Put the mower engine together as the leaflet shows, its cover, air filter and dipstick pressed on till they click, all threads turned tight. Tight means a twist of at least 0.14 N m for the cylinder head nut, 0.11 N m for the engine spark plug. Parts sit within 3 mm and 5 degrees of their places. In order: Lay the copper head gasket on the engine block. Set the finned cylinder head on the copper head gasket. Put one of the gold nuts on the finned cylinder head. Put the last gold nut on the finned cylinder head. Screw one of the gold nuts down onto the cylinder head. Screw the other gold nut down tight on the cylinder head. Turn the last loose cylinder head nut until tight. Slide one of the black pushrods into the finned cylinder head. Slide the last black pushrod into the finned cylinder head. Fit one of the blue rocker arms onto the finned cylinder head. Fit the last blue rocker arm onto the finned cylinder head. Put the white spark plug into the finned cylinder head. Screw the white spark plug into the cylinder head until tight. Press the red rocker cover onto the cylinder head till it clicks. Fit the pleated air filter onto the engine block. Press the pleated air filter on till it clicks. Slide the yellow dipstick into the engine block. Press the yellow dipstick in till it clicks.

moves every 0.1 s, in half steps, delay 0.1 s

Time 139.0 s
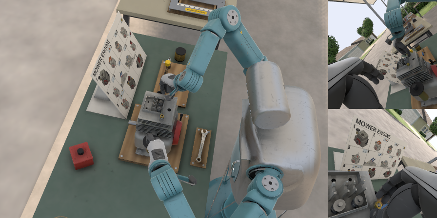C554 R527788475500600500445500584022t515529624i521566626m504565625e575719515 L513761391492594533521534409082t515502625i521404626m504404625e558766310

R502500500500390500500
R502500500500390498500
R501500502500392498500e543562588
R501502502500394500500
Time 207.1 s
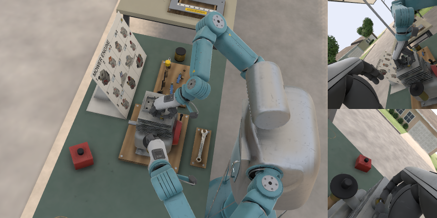C554 R521792450496600501401496516002t517534606i519557609m506545563e564733517 L514761391492594533521534408082t515502625i521404626m504404625e558767310

hold
hold
Rt502514492i503485490
R500500498500496500500t501505497i501494497
R500500498500486500500t500499500i500501500
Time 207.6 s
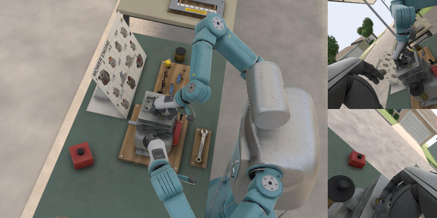C554 R522792450496600501403496526002t518534606i519557609m506545563e564732514 L514761391492594533521534408082t515502625i521404626m504404625e558767310

R500500498500472500500t500498500e509504525
R498498500500440500500t500497500i500502500
R498496500500410500500t500497500i500503500
R498500501500398500500t500495500i499507499m500500502e522554581
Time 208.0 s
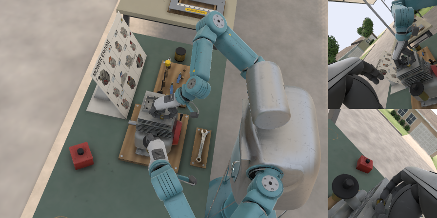C554 R521792450496600500400496501004t517532606i518559609m506545563e565734521 L514760391492594533521534409082t515502625i521404626m504404625e558766310

R498502501500400500500t500498500i499505499m500499506
R498502500500416500500
R498502500500436502500m500500506
R498502500500462502500m500500506e500522510
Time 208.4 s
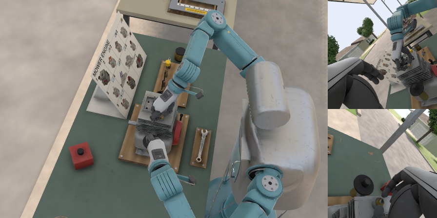C554 R521792450497600498423496436010t517529606i518565608m506544568e569745534 L513761391492594533521534409082t515502625i521404626m504404625e558767310

R500502500500484500500
hold
R500500500m500500501
Rt500502500i500498500m500500501
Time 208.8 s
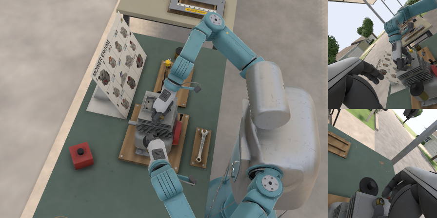C554 R521792450497600497436496423010t518529606i518565608m506544574e568748536 L514761391492594533521534408082t515502625i521404626m504404625e558766310

Rt500505500i501495500
hold
Ri501495500
R500500500500502500500t500499500i500495500
R500500500500506500500t500497500i500495500
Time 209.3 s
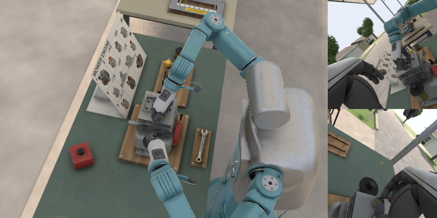C554 R521792450497600497436496424003t518533606i519560608m506543574e568748536 L514761391492594533521534408082t515502625i521404626m504404625e558766310

R500500500500508500500t500500499i500498499
R500502500500518500500t501508496i502492495m500500498
R502502500500528500500t502516492i503486490m500500497
R502500500500544500500t502518490i503484488m500500497e504466484
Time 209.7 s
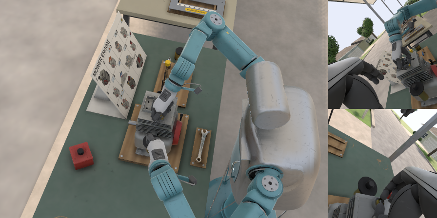C554 R521792450497600497430496429002t517533606i519557608m506544574e568747535 L513761391492594533521534408082t515502625i521404626m504404625e558766310

R502500500500558500500i503483488m500500497
R502500500500564500500t502519490i503481488m500500497
R502500500500566500500m500500497
R502500500500556500500m500500497
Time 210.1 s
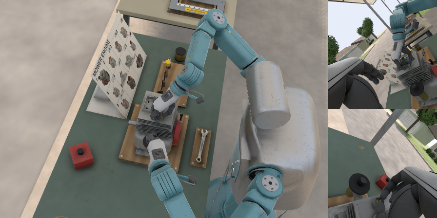C554 R521792450496600499408496461001t518534606i519557608m507544570e568740530 L514761391492594533521534408082t515502625i521404626m504404625e558766310

R502502500500540500500
R500502500500522500500t503519488i504481486m500500497
hold
Rm500500497
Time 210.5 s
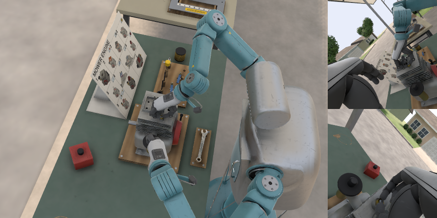C554 R521792450496600500401496491001t517534606i519557609m507544566e566736524 L514761391492594533521534408082t515502625i521404626m504404625e558766310

hold
Rt502516491i503484489m500501499
Rt501507497i501493496
R500502498500498500500t500499500i499500500m500500501
R500500498500490500500i500501500e505498505
R500500500500478500500t500498500i500502500
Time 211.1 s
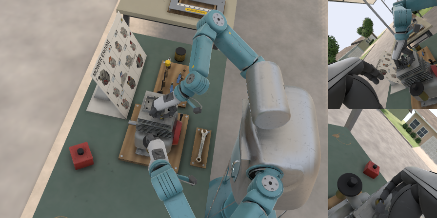C554 R521792450496600500401496490002t517533606i518558609m507544564e566736524 L514761391492594533521534408082t515502625i521404626m504404625e558766310

R500498500500450500500t500497500i500503500
R498498500500418498500t500495500i499505499m500500501
R498498500500406498500i499506499m500499505
R498500500500408500500t500499500m500500506
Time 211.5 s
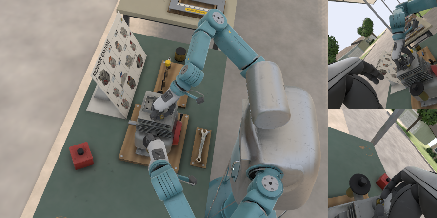C554 R521792450497600499415497448009t517529606i518562608m507544565e568741531 L514761391492594533521534408082t515502625i521404626m504404625e558766310

R499502498500416502500i500502500m500500506
R498502500498430501500m500500505e482560506
R498502500498450500500
R500504500500474500500
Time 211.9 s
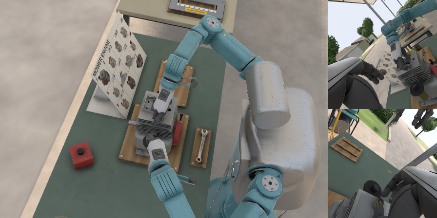C554 R521792450498600496456495410010t517529606i518565608m507543573e567753536 L514761391492594533521534408082t515502625i521404626m504404625e558766310

hold
R500500500
hold
Rt500504500i500495500m500500501
Rt500505500
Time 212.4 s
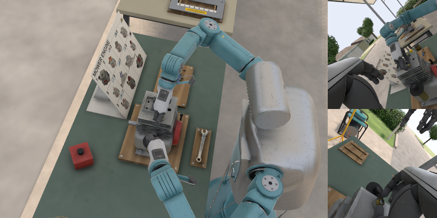C554 R521792449498600496463496407010t517529606i518565608m507543574e565756535 L513761391492594533521534408082t515502625i521404626m504404625e558766310

Ri501495500
Ri501495500
R500500500500504500500t501497500i501495500
R500500500500508500500t500496500i500495500
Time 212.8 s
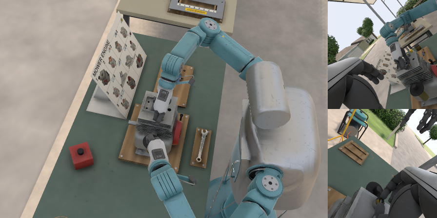C554 R521792449498600496462496407002t517533607i519559608m507543574e565756535 L514761391492594533521534408082t515502625i521404626m504404625e558766310

R500500500500512500500t501504498i501495497m500500499
R500500502500522500500t501513494i502489492m500500497
R501500502500536500500t502519489i504484487
R501500502500552500500t502518490m500500497
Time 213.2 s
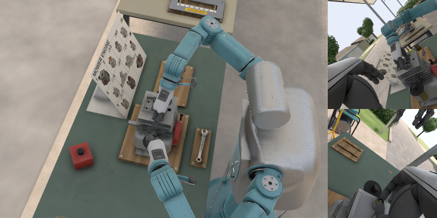C554 R521792449498600496450496413002t518533606i518557608m507543572e566754536 L513761391492594533521534408082t515502625i521404626m504404625e558766310

R501500502500562500500t502519489i504481487m500500497
R501500502500566500500m500500497e505454481
R501500502500560500500m500500497
R500502500500548500500i504480486m500500497
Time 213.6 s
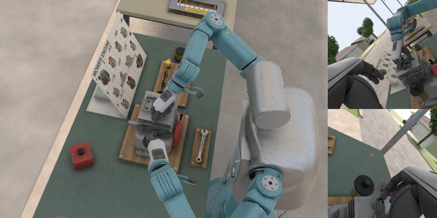C554 R521792450496600498418496444001t517534606i519558609m507543569e568746534 L514760391492594533521534408082t515502625i521404626m504404625e558766310

R500502502500532500500
R500502502500516500500t505519488m500500497
hold
hold
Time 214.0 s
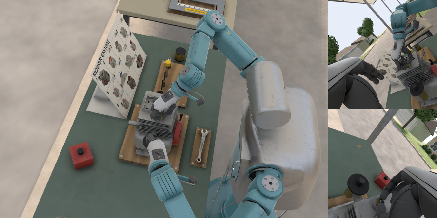C554 R521792450496600499408496461002t515534607i519558609m507543565e567742531 L514761391492594533521534408082t515502625i521404626m504404625e558766310

Rt504516490i503482488m500501499
R500502500500498500500t502507497i501492496
R500500500500492500500t500499500i499500500m500500501
R500500500500484500500i500501500
R500498500500466498500t500498500i500502500
